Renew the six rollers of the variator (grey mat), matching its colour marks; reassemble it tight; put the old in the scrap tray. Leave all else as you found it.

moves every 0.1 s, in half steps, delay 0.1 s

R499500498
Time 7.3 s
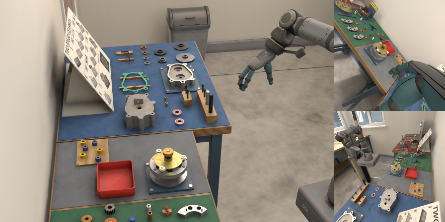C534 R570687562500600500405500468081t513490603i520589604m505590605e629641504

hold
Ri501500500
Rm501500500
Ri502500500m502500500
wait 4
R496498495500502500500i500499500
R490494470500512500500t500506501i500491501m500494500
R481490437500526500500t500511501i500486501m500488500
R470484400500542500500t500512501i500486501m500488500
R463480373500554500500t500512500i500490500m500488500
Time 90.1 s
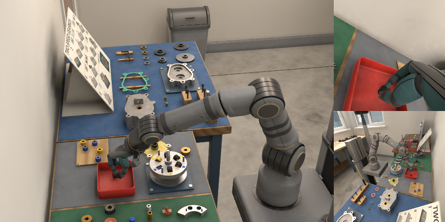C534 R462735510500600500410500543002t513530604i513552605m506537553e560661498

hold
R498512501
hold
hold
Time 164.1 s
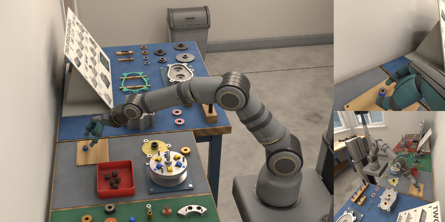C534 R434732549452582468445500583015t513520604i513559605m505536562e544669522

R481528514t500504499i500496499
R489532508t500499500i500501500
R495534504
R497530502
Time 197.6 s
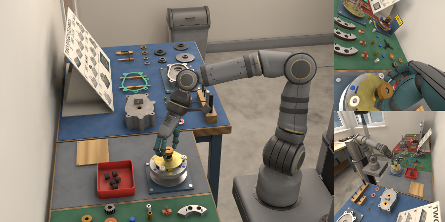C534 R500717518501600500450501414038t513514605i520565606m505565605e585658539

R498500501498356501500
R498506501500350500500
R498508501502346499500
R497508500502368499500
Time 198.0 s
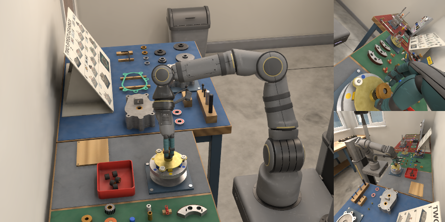C534 R500716518499600499524500403038t513514605i520565606m505565605e566667550

R497506500502412499500
R499502498
R499500498502484499500
hold
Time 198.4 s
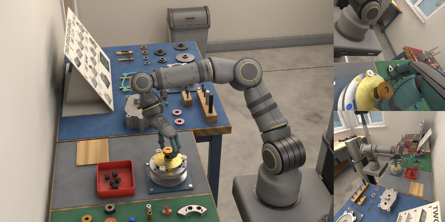C534 R500717518500600500566500425038t513514605i520565606m505565605e557673551

hold
R500500500
hold
Rt500503500i500496500m501497500
Rt500505500i500494500m501495500
Rt500505500i500494500m500495500
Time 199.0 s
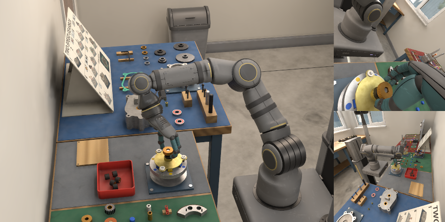C534 R500717518500600500567500426035t513516605i520563606m505563605e556673551

R500500500500504500500t500505500i500495500m500495500e504494495
R500500500500516500500t500505499i499496499m500497499e512490496
R500498500500554500500t502523493i498488497m500490496
R500498500500596500500t504537483i497481493m499483492e580454487
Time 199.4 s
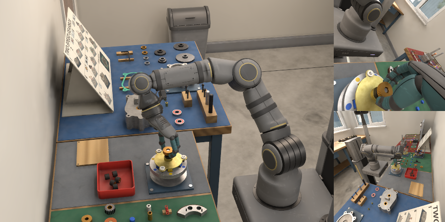C534 R500717518500600500564500423026t512519605i520558605m506559605e558671551

R500498500500630500500t505538481i498480492m499483492
R499496498500646500500t505535484i498480493m499483493
R499498498499652498500t505531487i498483494m499485494e631434425
R499500498499652498500t505526490i497486496m499488496e628454434
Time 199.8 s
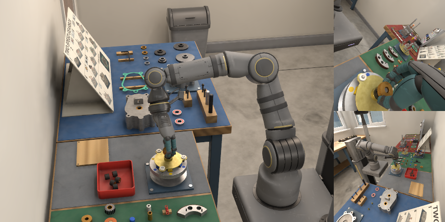C534 R500717518500600501504501400023t511521604i521556605m505558605e576661545

R498500501499652498500t504519494i497491497m500492497
R498500501500654500500t503513497i498494499m500495499
R498500501500656500500t503509498i499495499m500497499
R498500501500656503500t503507498i499496499m500497499
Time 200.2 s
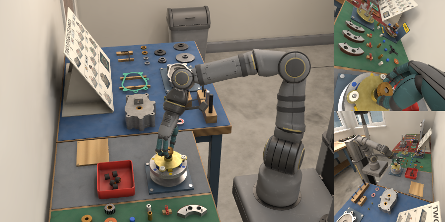C534 R500717518501600501430501429025t512520604i520557605m505558605e595657535

R498498501500656503500t503506499m500498499
R498498501500656503500m500497499
R498500501501656502500t502512497i499492498m500494498
R498500501501656502500t503521494i499488497m500489497
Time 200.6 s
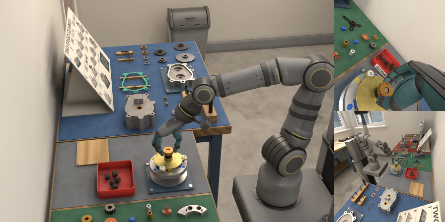C534 R500718518502600500400502493026t513520604i520558605m505559605e602656524

R498500501504656502500t504526491i498485496m500487496
R498498501504658502500i498484495m500486495
R498498501504658502500t504523492i498485496m500487496
R498498501504658502500t503521493i498486496m499488496
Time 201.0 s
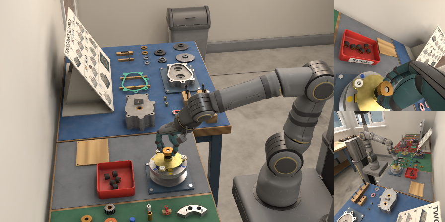C534 R500718518502600499435502576024t513522604i521558605m506558605e592654511

R498498501504658502500t503519494i498488497m499490497
R498498501504658499500t502516496i498490498m499492498
R498498501504658499500t502512497i498492498m500494498
R498498501503652498500t502510497m500495498
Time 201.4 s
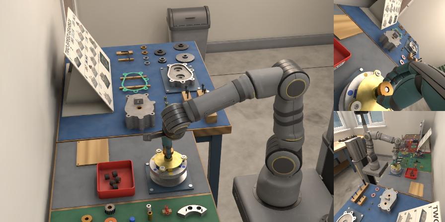C534 R500718518500600498512502599024t513521604i521558606m505558605e570655514

R500498500503616498500t502508498i498494498m500496499
R500498500503570498500t502509498i499493498m500495499
Rt502514497i499491498m500493498
Rt503523493i498487497m500489497
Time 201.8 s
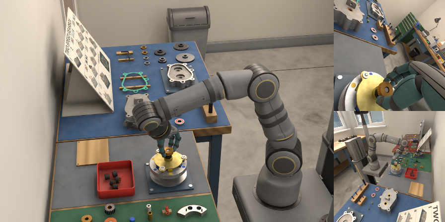C534 R500718518500600500565500576025t513520604i520558605m505558605e559659516

Rt503527491i498485496m500488496
Rt503525492
Rt502519494i498489497m500491497
R498498501500496500500t501507498i499496499m500497499
R498498501500488500500t500499500i500501500m500501500
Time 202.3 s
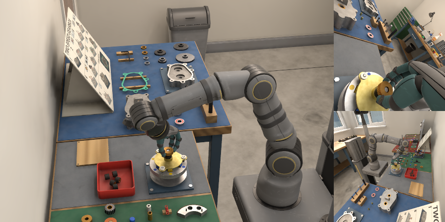C534 R500718518500600500568500574024t513521604i521557606m505558605e559659516

R498498501500450500500t500499500i500501500m500501500
R498498501500406500500t500498500i500502500m500502500
R500496500500370500500t500498500i500502500m500502500
R500496500500352500500t500495500i499506500m500505500
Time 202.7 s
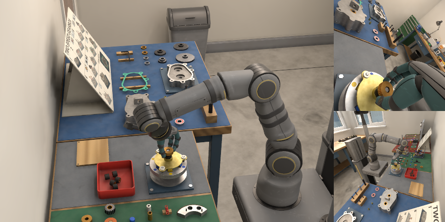C534 R500718518500600499552501585028t514519604i521560606m505560605e563657515

R501496502502344499500m500505500
R501496502503342500500t499497500i499503500m500503500
R501496502503340500500
R500498500501342502500
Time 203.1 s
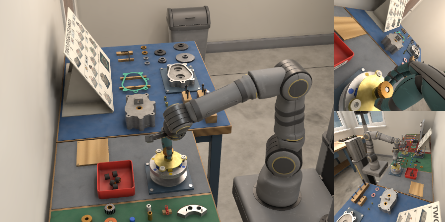C534 R500718518501600499465501594038t513514604i520565606m505565605e589654511

R498498501501342502500e603516528
R497496502500342503500
R497496502500342503500
R497496502501346504500
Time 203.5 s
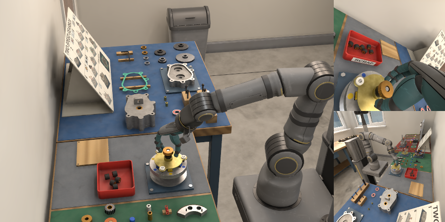C534 R501718518502600499411502546038t513514604i520565606m505565605e601655514

R495498504499346506500
R496500505498344504500
R495502504500344503500e419502575
R495502504500346503500
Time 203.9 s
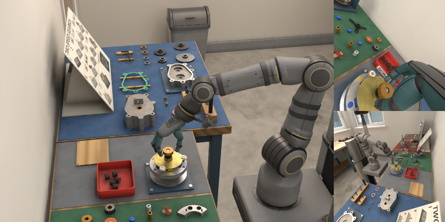C534 R501717518502600500410502457038t513514604i520565606m505565605e597657532

R496502501498360504500
R496498501498380504500e398498501
R497494500498398504500e417514537
R498496501500404503500
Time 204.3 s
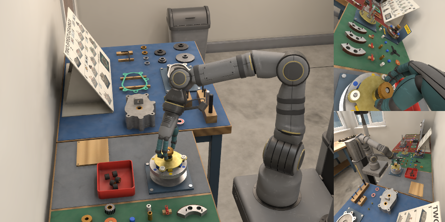C534 R500718518501600500455500411038t513514604i520565606m505565605e585656533

R500500503501390502500
R498506501502372499500
R496506501502356499500
R496508501502356499500e375572536
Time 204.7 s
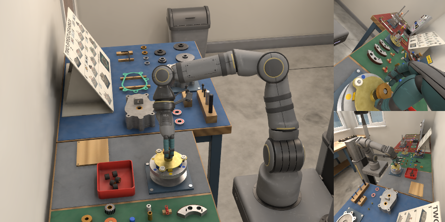C534 R500717518499600500511500401038t513514604i520565606m505565605e572662545

R497506500500392497500e408550511
R499504498500436497500
hold
hold
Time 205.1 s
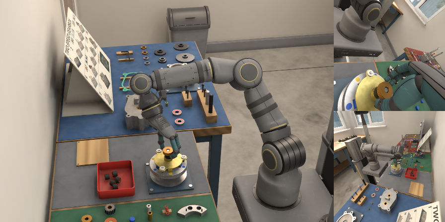C534 R500718518500600500568500427038t513514604i520565606m505565605e556671549

hold
hold
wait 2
Rt500506500i500494500m500495500
hold
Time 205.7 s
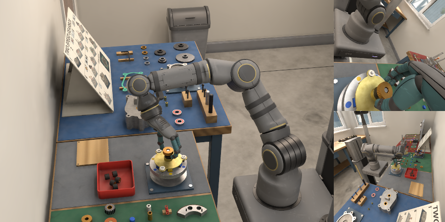C534 R500718518501600500571499429036t513515604i520564606m505564605e555672549

R498498501500504500500i500494500m500495500
R498498501500516500500t500501500i500498500m500499500
R500498500501554502500t501515497i499493498m500494498
R500500500501598502500t503531488i498484495m499486494e580454490
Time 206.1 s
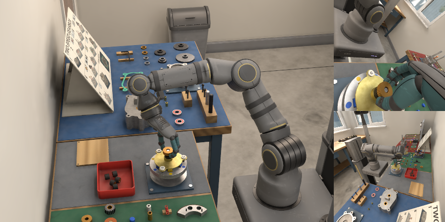C534 R500718518500600500565500424027t512519605i520559606m505559605e557671550

R500498500500632500500t504531487i498484494m499486494
R502496499498646501500t505531487i498482494m499485494e624424432
R502496499497642500500t506532487
R500500500499632498500t506531487e608446410
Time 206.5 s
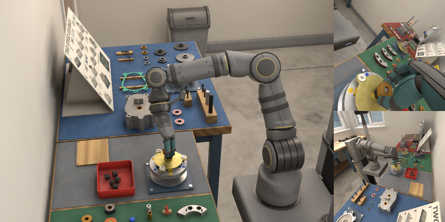C534 R500718518499600500509500400024t511521604i520558605m504557604e570664547

R500502500499628498500t505527490i499486496m501489496e603474451
R498502501499634498500t505520494i499490498m501493498e611492475
R500500500500644500500t504515496i499492498m501495499
R500498500500652500500t504510498i498494499m500497499
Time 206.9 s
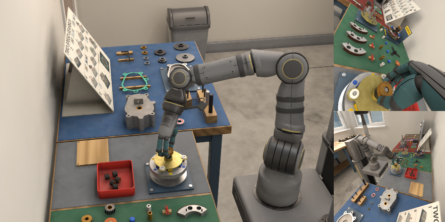C534 R500718518501600500435501424024t511521604i521558606m505558605e591657536

R499498498501656502500t503507499i498495499
R499500498501654502500t503505499i499495499m500498499
R499500498501654504500t503508498i499494498m500497499
R499500498501654504500t503512497i499492498m500495499
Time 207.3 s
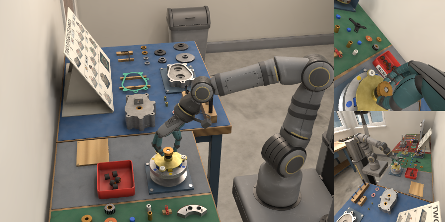C534 R500718518502600500400502496026t512520604i520559606m505559605e602656523

R499500498501656502500t504517495i498489497m500492497
R497500500501658502500t505524492i498485496m500488496e438486444
R497500500502660503500t505526490i498483495m500487495
R497498500504660502500t505526490
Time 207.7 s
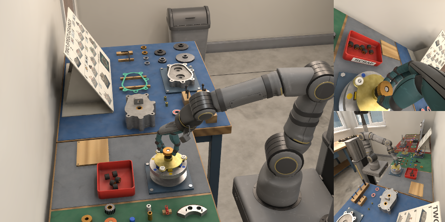C534 R500718518502600498422503563024t512522604i520559605m505558605e600655513

R497498500504660502500m500488496
R497498500504660502500t504525491i497484495m500489496
R497498500503660500500t504522493i498487496m500491497
R497498500504660499500t504518495i498489497m500493498
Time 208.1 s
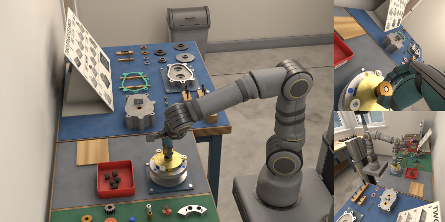C534 R500718518500600498495502600024t512521604i520558605m505557604e581654512

R497500500503648498500t504515496i499491498m500495499
R498500501503608498500t503512497i499492498m500496499
Rt503511497i499493498
R498498501502528499500t503510498m500497499
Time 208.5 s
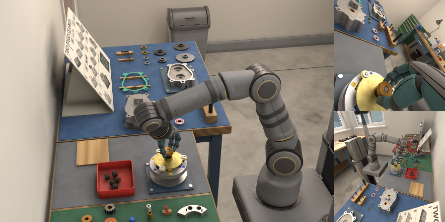C534 R500718518499600500565501576025t512520604i520558605m505558605e560658515

Rt504514497i498492498m500495499
R498498501t504521494i498488497m500492498
Rt505526491i498486496m500490496
Rt503516496i499491498m500494498
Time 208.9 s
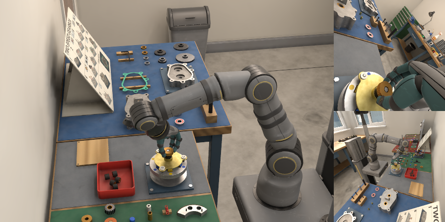C534 R500718518500600500568500573024t512521604i520558605m505557605e559659515

R498498501500494500500t501504499i500498499m500499499
R498498501500480500500t500499500i500501500m500501500
R498500501500440500500t500498500i500501500m500502500
R498500501500398500500t500498500i500502500m500502500
R498500501500366500500t500498500i500503500m500502500
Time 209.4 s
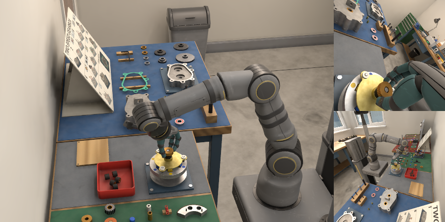C534 R500718518500600499549501587029t512518604i520560605m505560605e564657515

R500498500500350500500t500495500i500505500m500505500
R500498500503344500500t500496500i500503500
R501498502503342500500m500503500
R501498502503342500500
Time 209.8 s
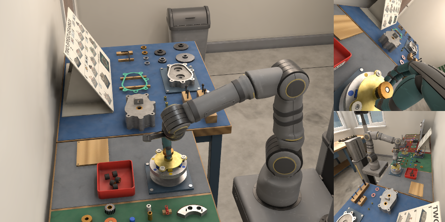C534 R500718518500600499471501596037t512514604i521564605m505565605e584654512

R501498502501342502500
R500498500501342502500
R498496501500342503500
R497496502501342504500
